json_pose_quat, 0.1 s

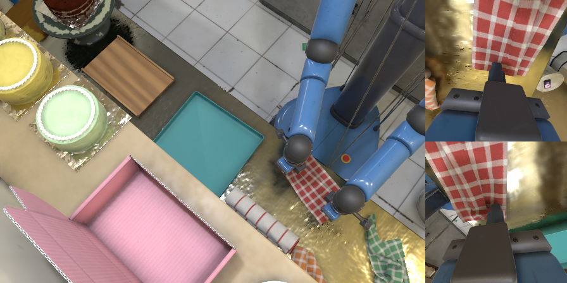R 491 -2 851, -1 1 -100, 99 -16 -1, 0. L 508 195 844, -2 0 -100, -99 16 2, 0. Base. Camera 863 78 2078, -20 -26 -94, -69 73 -5
{"right": {"position": [0.491, -0.002, 0.851], "rotation": [0.005, -0.762, -0.647, 0.002], "gripper": 0.000}, "left": {"position": [0.508, 0.195, 0.844], "rotation": [0.006, 0.649, -0.761, -0.007], "gripper": 0.000}, "base": [0.000, 0.000, 0.000]}

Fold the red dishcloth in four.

{"right": {"position": [0.491, -0.002, 0.844], "rotation": [0.008, -0.765, -0.644, 0.002]}, "left": {"position": [0.508, 0.194, 0.841]}}
